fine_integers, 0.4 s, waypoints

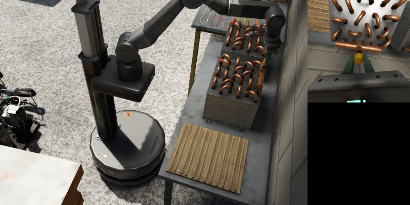R 749 101 363, 12 3 -99, -23 97 0, 26. Base. Camera 601 -1128 1254, -23 64 -73, 94 33 0
74886,10129,36281,-3568,30013,215,2606,0,0,0

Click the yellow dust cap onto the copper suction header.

74981,10131,35468,-3569,29999,198,0,-21,-13,1
